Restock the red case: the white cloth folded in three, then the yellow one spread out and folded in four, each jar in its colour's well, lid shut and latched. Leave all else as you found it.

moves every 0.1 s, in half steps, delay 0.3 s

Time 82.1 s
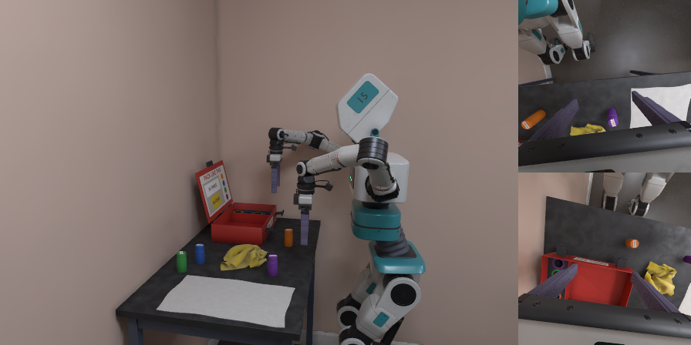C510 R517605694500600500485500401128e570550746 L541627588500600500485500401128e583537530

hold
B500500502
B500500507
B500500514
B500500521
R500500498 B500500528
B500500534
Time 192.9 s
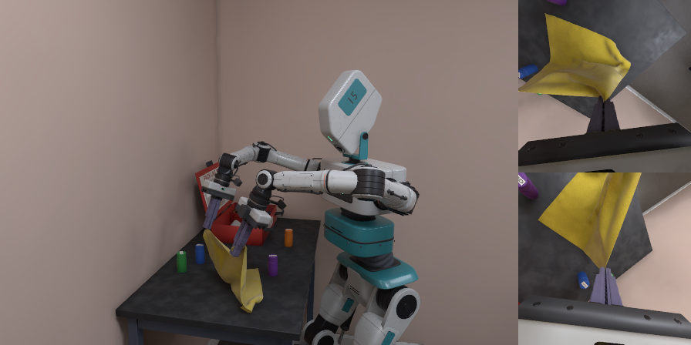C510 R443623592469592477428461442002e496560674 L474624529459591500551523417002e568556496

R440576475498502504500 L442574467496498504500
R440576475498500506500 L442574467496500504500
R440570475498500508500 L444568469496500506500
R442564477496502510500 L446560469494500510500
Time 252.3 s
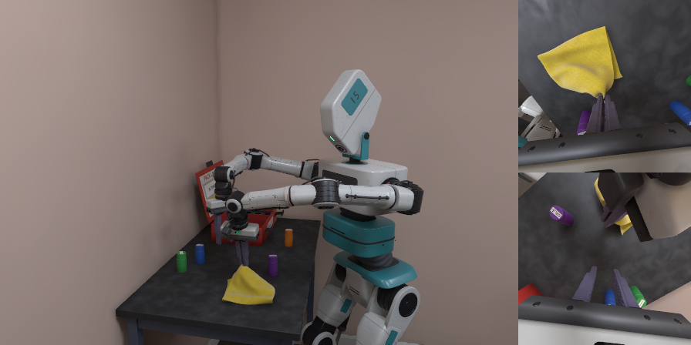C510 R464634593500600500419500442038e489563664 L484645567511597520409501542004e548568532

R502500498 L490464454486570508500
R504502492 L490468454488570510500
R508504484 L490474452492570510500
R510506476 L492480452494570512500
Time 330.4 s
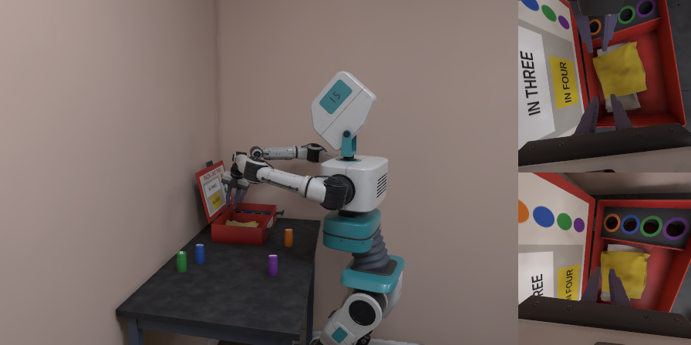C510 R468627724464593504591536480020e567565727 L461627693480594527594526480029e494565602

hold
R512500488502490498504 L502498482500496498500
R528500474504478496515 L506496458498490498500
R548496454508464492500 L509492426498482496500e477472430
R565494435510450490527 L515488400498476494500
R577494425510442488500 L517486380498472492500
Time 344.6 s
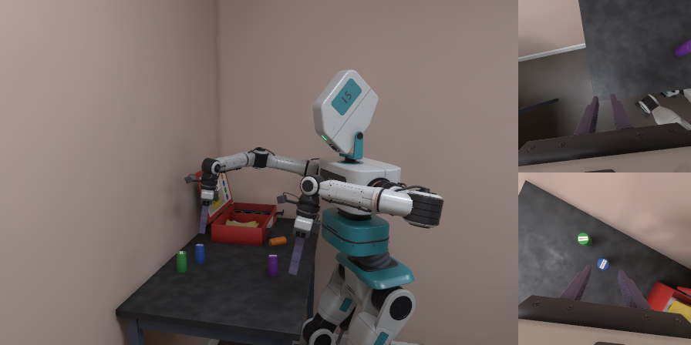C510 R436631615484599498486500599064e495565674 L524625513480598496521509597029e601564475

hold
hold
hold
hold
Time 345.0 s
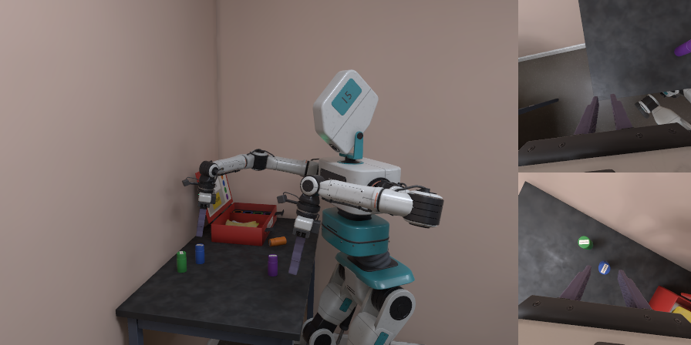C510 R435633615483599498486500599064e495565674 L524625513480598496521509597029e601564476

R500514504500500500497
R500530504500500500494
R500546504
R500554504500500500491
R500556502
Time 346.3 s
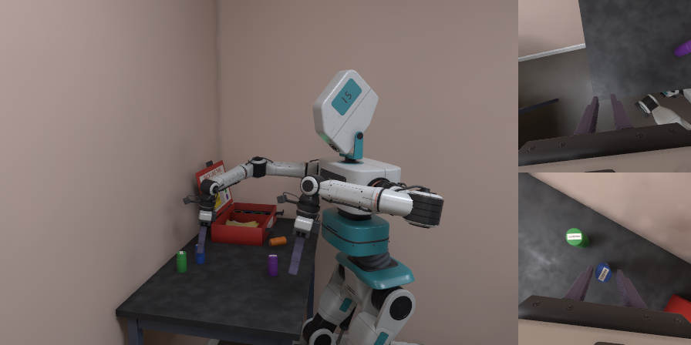C510 R435651616483599498486500599055e494574675 L524625513480598496521509597029e601564476

R500500500500500500460
hold
R500500500500500500460
R500500500500500500490
R500500500500500500490
R500500500500500500490
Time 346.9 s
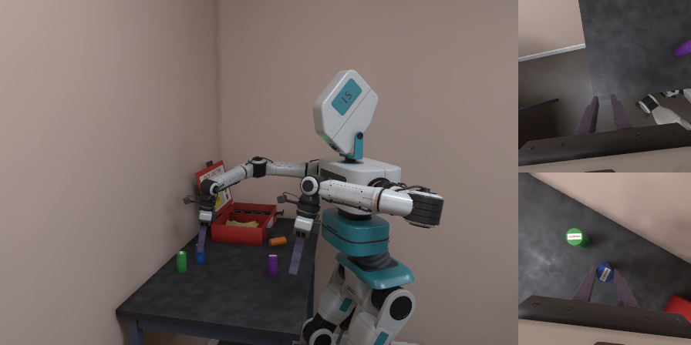C510 R435651616483599498486500599037e494574675 L524625513480598496521509597029e601564476

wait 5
R500486500
R500470500
R500442500
R502420502
R510404510
R524404524
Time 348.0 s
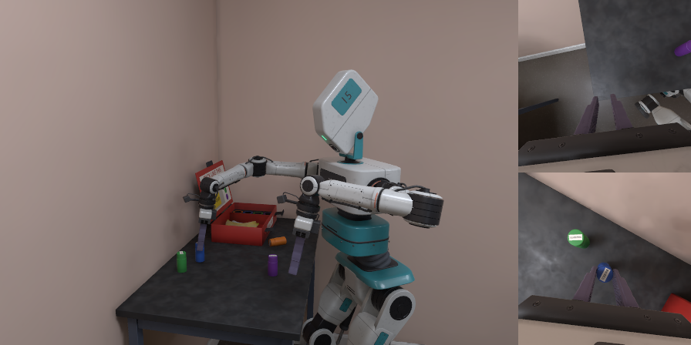C510 R435647616483599498486500599037e494571675 L524625513480598496521509597029e601564476

R548420548500502500500
R571442571500506500500
R581462595500506498500e545478614
R579476611500506498500
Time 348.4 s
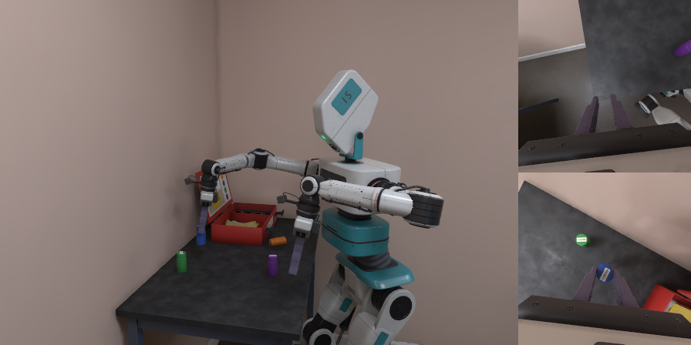C510 R439627620482598498486500599037e497562684 L524625513480598496521509597029e601564476

R563488623500510498500
R547496636500512496500
R537500642502512496500
R531502644502512498500
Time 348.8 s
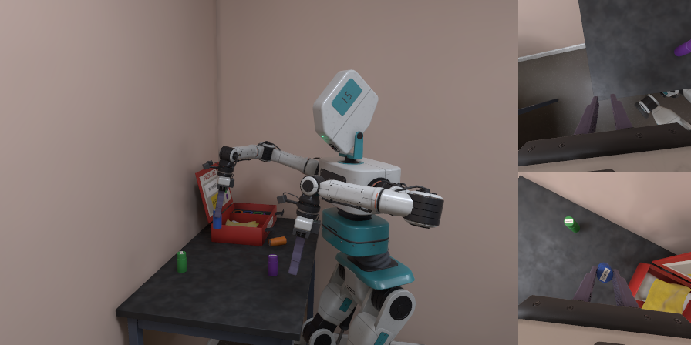C510 R456619641481598498491500600037e509561709 L524625513480598496521508597029e601564475

R529504646502512498500
R529504648502512498500
R527504646502512500500
R527502646502514500500
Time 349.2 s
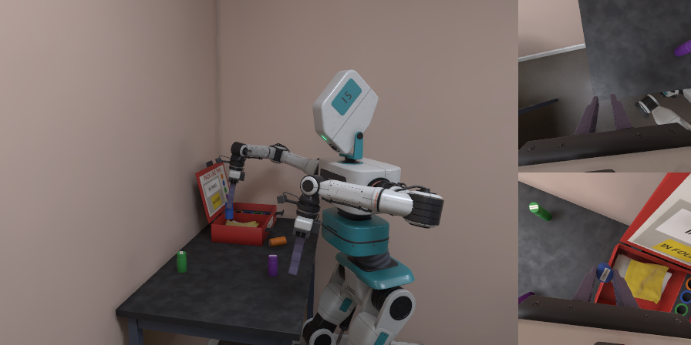C510 R464619672482598499500501600037e527569729 L524625513480598496521508597029e601564475

R529502648502514498500
R529504648502512498500
R529504646502512500500e562538515
R527506644502512500500e552534512
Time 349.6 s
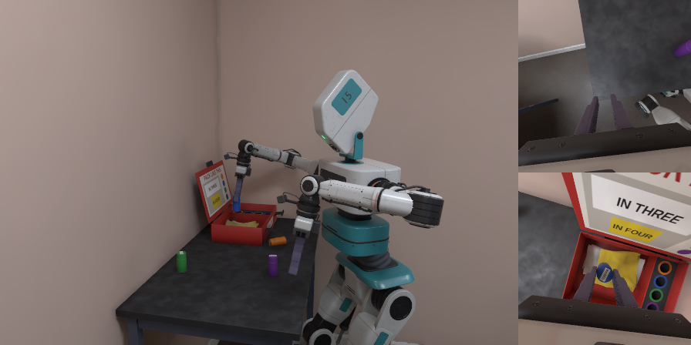C510 R470619703482598501510501600037e545578739 L524625513480598496521508597029e601564475

R525514632502510500500e542524508
R525524618502508498500e532522504
R519536590e524520502
R513548564502502500500e524514502
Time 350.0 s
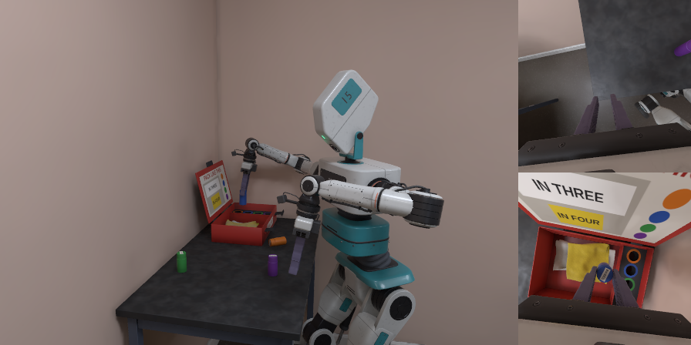C510 R476620734483598502518501598037e557585742 L524625513480598496521509597029e601564475

R506552538e522508502
R502548518
R502536506
R500522502
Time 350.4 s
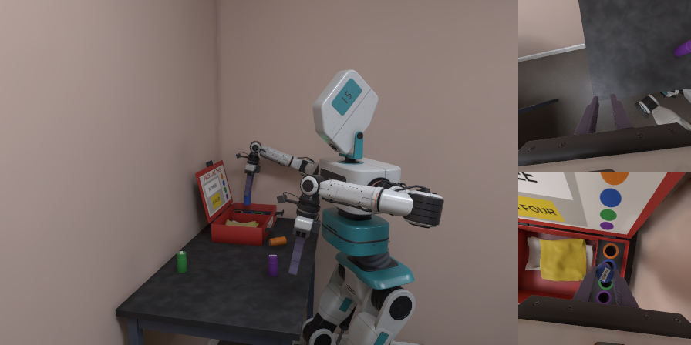C510 R480629752483599503521500598037e562588743 L524625513480598496521509597029e601564475

R500510500
hold
R500500500
hold
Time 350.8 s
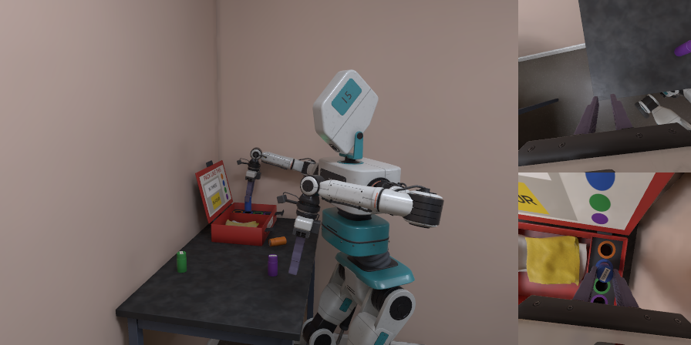C510 R480636753483599504521500598037e564588743 L524625513480598496521509597029e601564476

R500500500
R500504500
R502508500
R502510500
R500510500
R500510500
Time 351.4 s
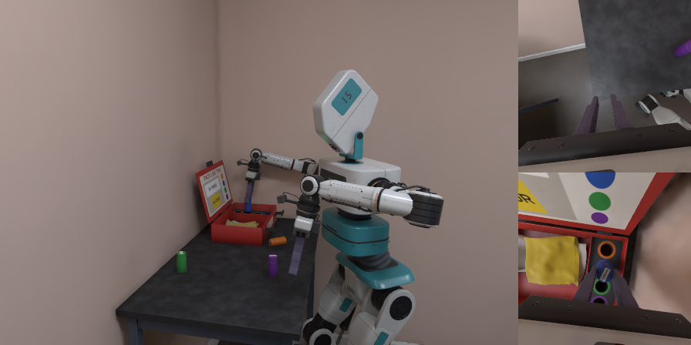C510 R480637753483599504521500598037e564589743 L524625513480598496521509597029e601564476

R500510502
R500512500
R500510500
hold
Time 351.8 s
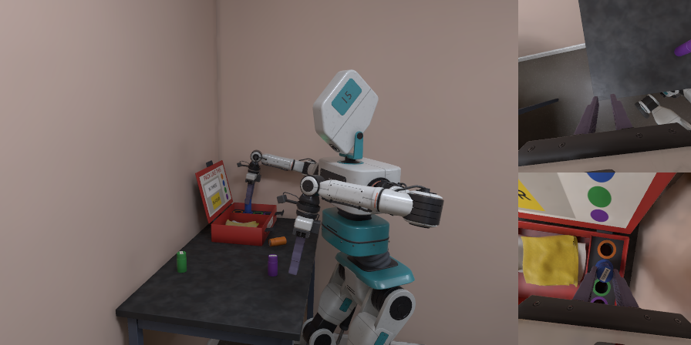C510 R480639753483598504521500598037e565589743 L524625513480598496521509597029e601564476

hold
R502508500
R502518500
R500530500
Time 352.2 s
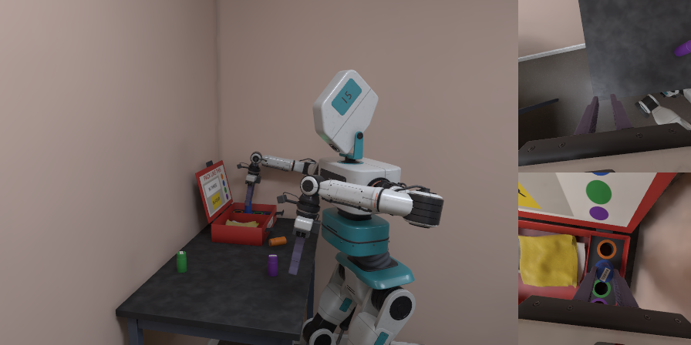C510 R480641753483598504521500598037e565589743 L524625513480598496521509597029e601564476

R498536500e502506500
R500530500e506512498
R500522500500500500511e504508498
Re502500500
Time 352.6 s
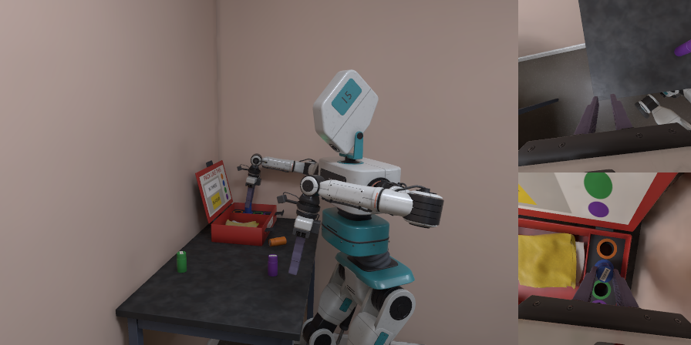C510 R480646753483599504521500598037e566589743 L524625513480598496521509597029e601565475

hold
R500498500
hold
hold
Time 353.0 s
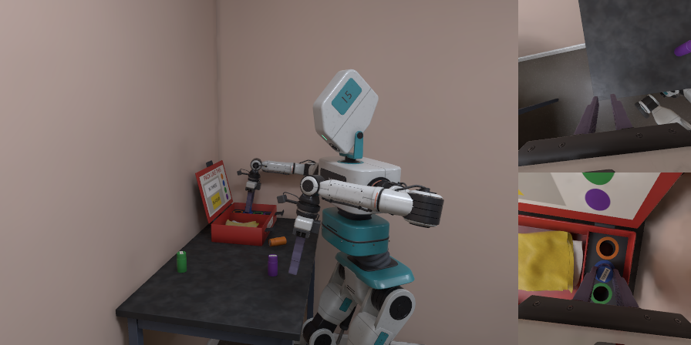C510 R480650753483599504521500598037e566590743 L524625513480598496521509597029e601565475

hold
hold
R500488500
R500472498500500500503
R498450492
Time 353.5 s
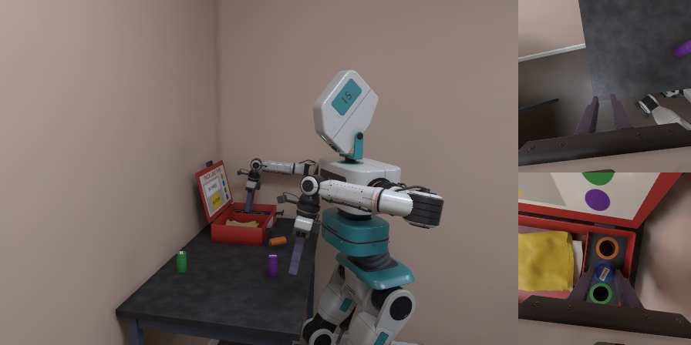C510 R480650753483599503521500598048e566590743 L524625513480598496521509597029e601565476

R496432482500500500507
R492422458
R487424432500498500500
R479442404500496502500e466490496
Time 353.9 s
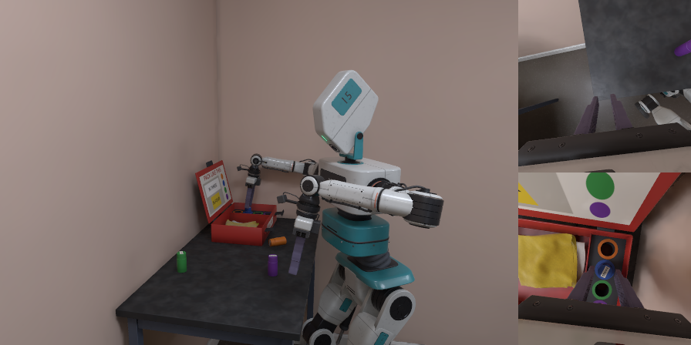C510 R480640752483598503521500598055e565589743 L524625513480598496521509597029e601565476

R475462380500494504504
R471480364500490504500
R471494356500488504500
R469500354498490504500
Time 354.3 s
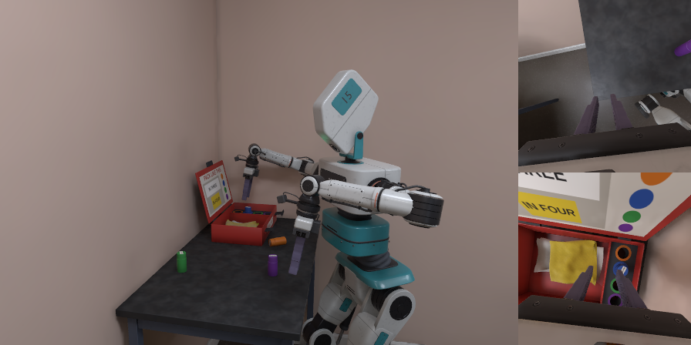C510 R476626732481598504518500598059e558586742 L524625513480598496521509597029e601564475

R469500352498490504500
R469500352498488504500
R469500352498488506503
R469498352498490506500e412456449
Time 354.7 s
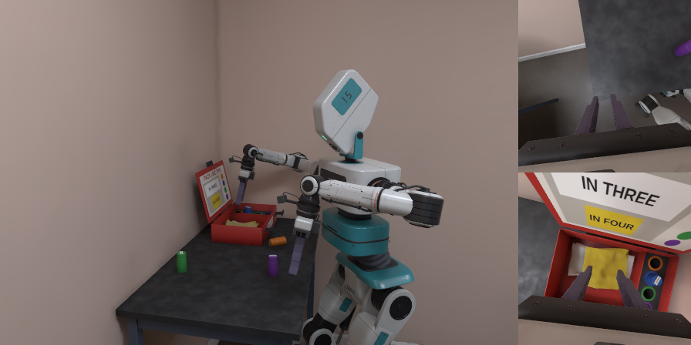C510 R469625700478597503510499599059e545578739 L524625513480598496521509597029e601564475

R469498352498490506504e409450435
R469498352498488506500e411454423
R467498352498488506500e415458411
R459500356498490506500
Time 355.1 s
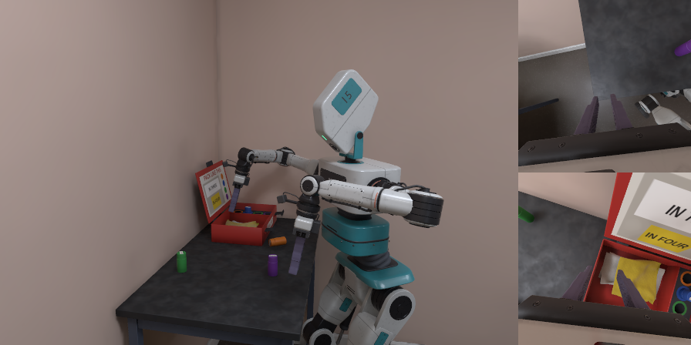C510 R463625668474596501502499600063e525568727 L524625513480598495521509597029e601564475

R449502362498490506500
R433506373498490504500
R417510381498492504500
R407512385498492506500
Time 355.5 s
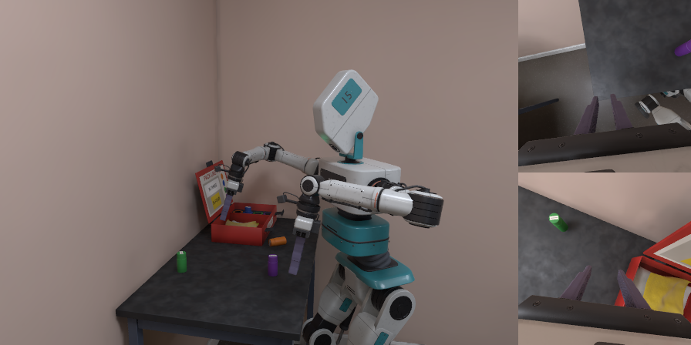C510 R454625637470595499494499600063e507560705 L524625513480598495521509597029e601564476

R405512389498492506500
R409514395498494506500
R417516407498494506500
R439518433
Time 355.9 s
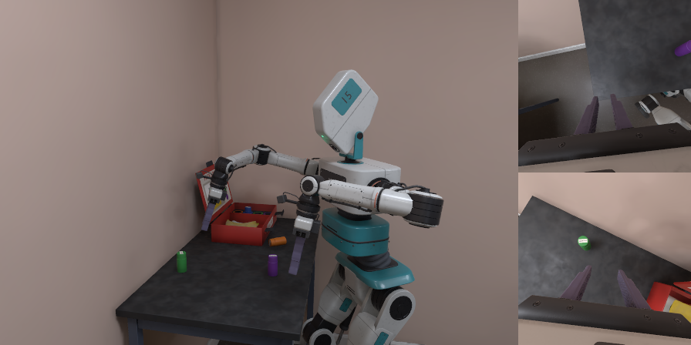C510 R436627611469595497489499599063e496562677 L524625513480598495521509597029e601564476

R462518460498498506500
R478514484
R490510498
R494506500
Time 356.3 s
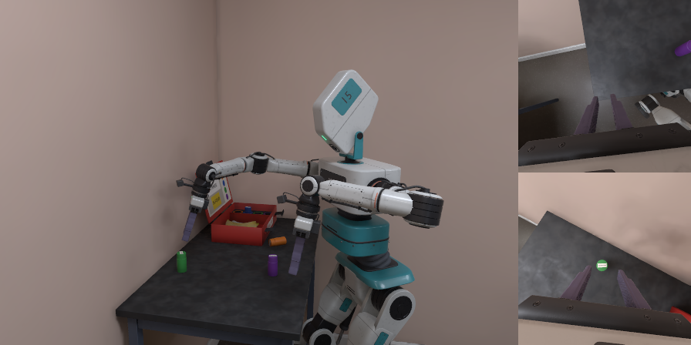C510 R423631596467594496486500599063e495567655 L524625513480598496521509597029e601564475

hold
hold
R500500502
hold
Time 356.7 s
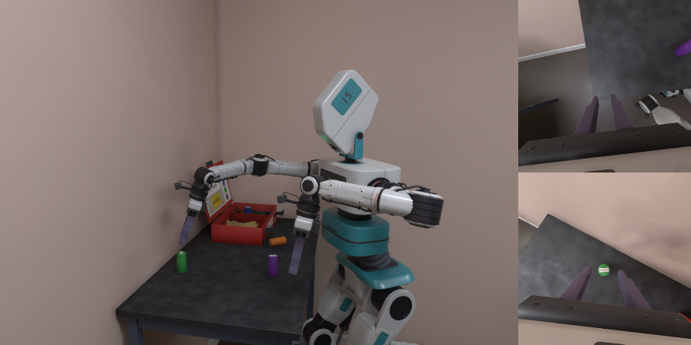C510 R422633595466594495486500599063e495568654 L524625513480598496521509597029e601564476

hold
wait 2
R498514502
R496530502500500500495
R494546504
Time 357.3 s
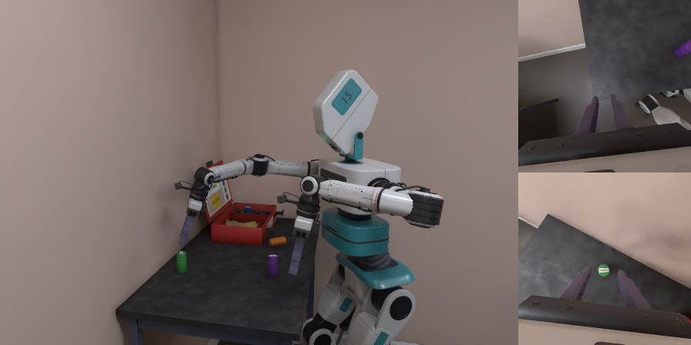C510 R422633595466594495486500599063e495568655 L524625513480598496521509597029e601564476

R494554502500500500492
R496554500
R498550498
R498540500
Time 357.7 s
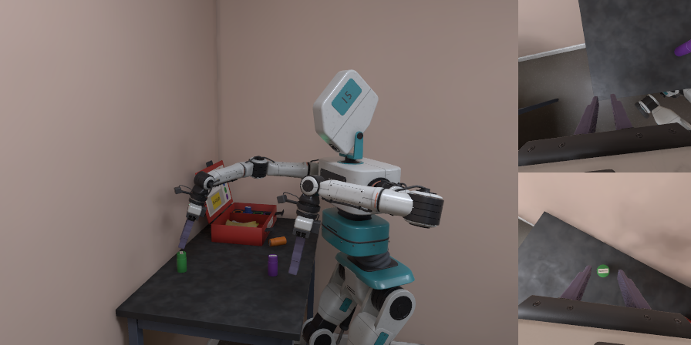C510 R421640596466594495486500599063e495573654 L524625513480598496521509597029e601564476

R498528500
R500514500
hold
hold
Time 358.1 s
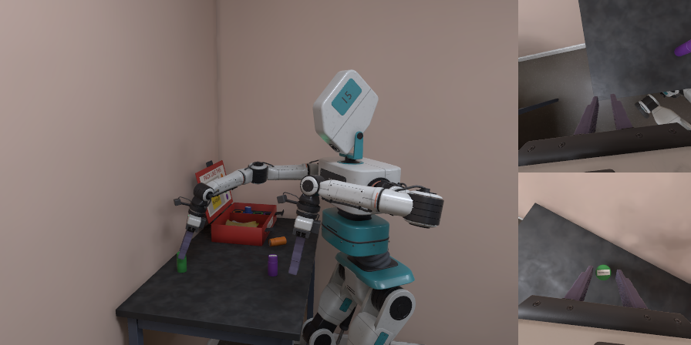C510 R420650596466594495486500599055e495578653 L524625513480598496521509597029e601564476

R500500500500500500460
R500500500500500500460
R500500500500500500460
hold
R500500500500500500463
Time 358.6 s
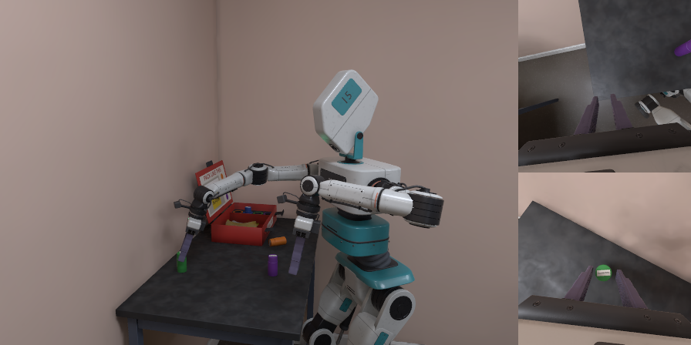C510 R420651596466594495486500599055e495578653 L524625513480598496521509597029e601564476

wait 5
R500486500
R500468500
R500438500
R502416504
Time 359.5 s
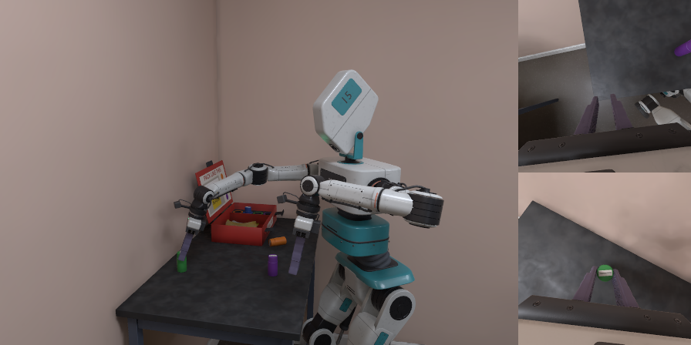C510 R420651596466594495486500599037e495577653 L524625513480598496521509597029e601564476

R512402514
R526406530e502440550
R549430558500504498500e505444586
R569458579500506498500
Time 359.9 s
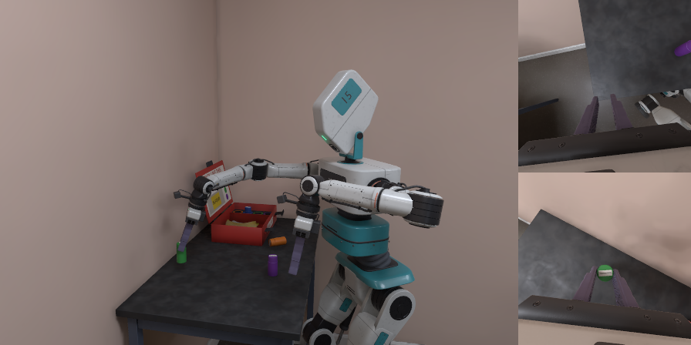C510 R421636597466594495486500599037e495569656 L524625513480598496521509597029e601564476

R585474597500506498500
R595480609500506498500
R597484615500508498500
R593486619502508496500
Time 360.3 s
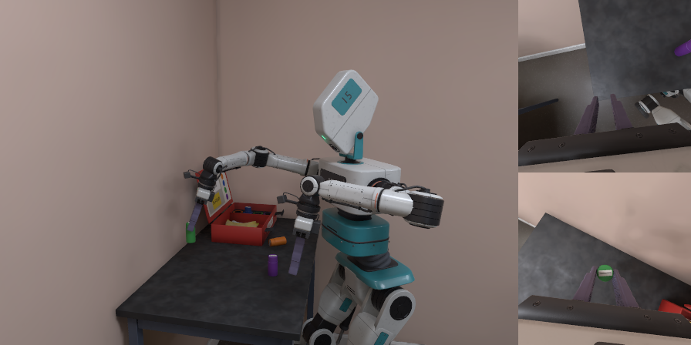C510 R433623610465593496488500599037e497559680 L524625513480598496521508597029e601564475

R583492625502508496500
R571496633502510496500e575522615
R561500641500510496500e587530607
R553502644502510498500
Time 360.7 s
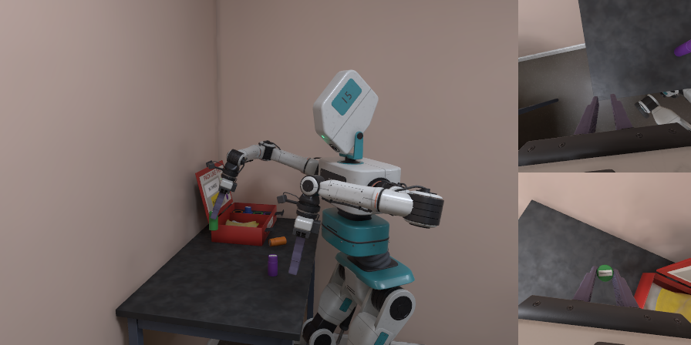C510 R453619635464593497493500600037e509560709 L524625513480598496521508597029e601564475

R551504646502512498500
R551504646502512498500
R551504646502512498500
R549504648502512498500
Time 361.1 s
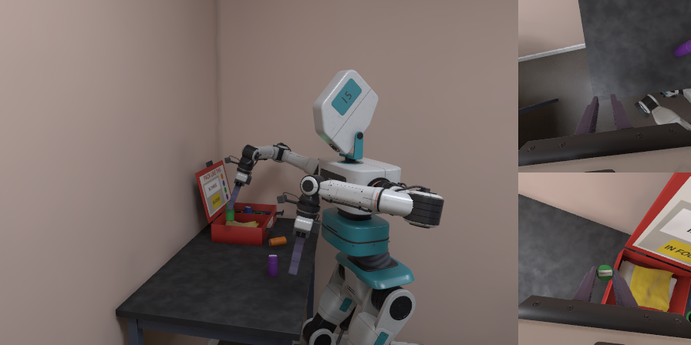C510 R466618666465594500501501600037e531569732 L524625513480598496521508597029e601564475

R549504648502512498500e608574527
R551502648502512498500
R551504646502510498500
R551506646502510498500e596526501
